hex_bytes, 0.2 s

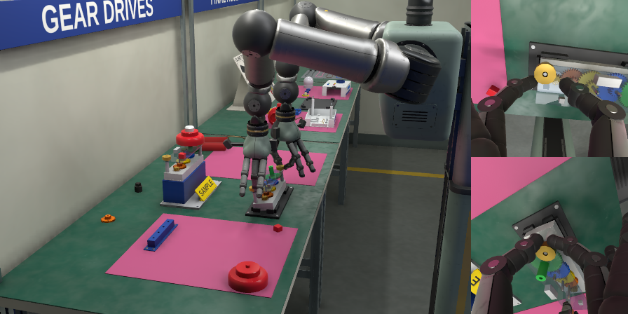R 146 558 1579, 0 100 1, 77 1 -64, 3, tips 0 -17 146, 23 87 141, 0 4 143, -23 78 145. L 57 558 1423, 1 100 0, 23 0 97, 25, tips 0 21 144, 23 -100 131, 0 -22 146, -23 -100 131. Base. Camera 642, 0 32 95, 100 1 0

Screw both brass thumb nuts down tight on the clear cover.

7FC7FC802800800800FFF80080080080080080080080080080080080080E8058078007F42BDAC98008197FF8008008008007E27F48008008008017FD7FD
